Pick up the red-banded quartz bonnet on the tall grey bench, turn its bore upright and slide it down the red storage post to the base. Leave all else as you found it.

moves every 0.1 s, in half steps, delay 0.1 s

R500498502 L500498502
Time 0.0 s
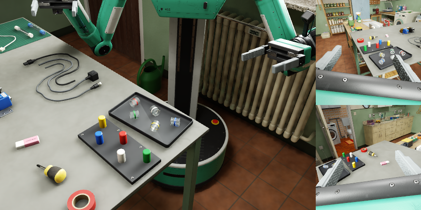C539 R421590477516508402402492483110e433665573 L567602421409507458461523589110e639656513

L500498502474502487500
L500498502433506470500
L502498502407508460500
L502498502401508456500
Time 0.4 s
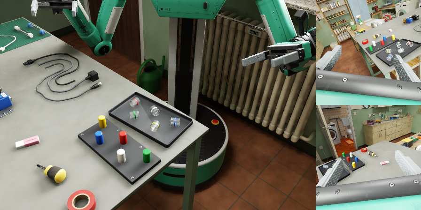C539 R421590477516508402402492483110e432665573 L567602421409507459469556577110e640656513

L500498502401506456500
L500498502401508456500
L500498504403508456500e496502498
L500498502403508456500
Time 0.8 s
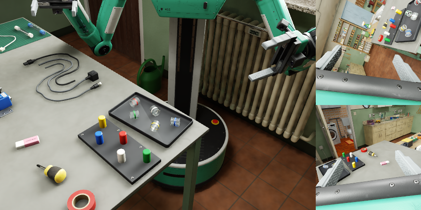C539 R421590477516508402402492483110e432665573 L567602421409507459500599516110e640655513

L500498502401508456500
L502498502401506456500
L502498502403506456500
L500498502403508456500
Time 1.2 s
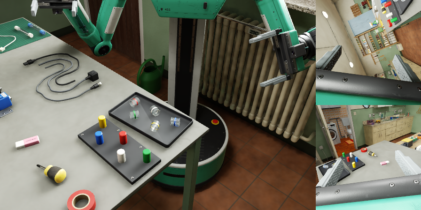C539 R421590477516508402402492483110e432665573 L567602421409507458532577445110e640656513

L500498502401508456500e496500498
L500498502403508456500
L500498504403508456500
L502498502403506456500
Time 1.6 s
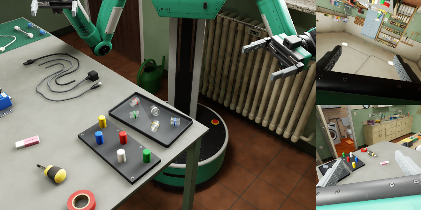C539 R421590477516508402402492483110e432665573 L567602421409507459542506409110e640655513

L502500502401506456500
L500500502401508456500e494502498
L500498502401508456500
L500498502403508456496
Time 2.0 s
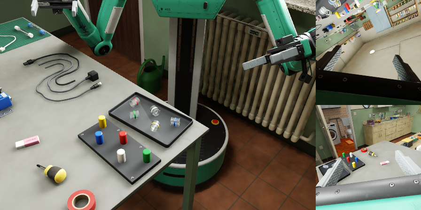C539 R421590477516508402402492483110e433665573 L567602421409507459525430433110e640655513

L492500506423506462500
L478502508459504477492
L462504511476504481500
L448508513479506478492
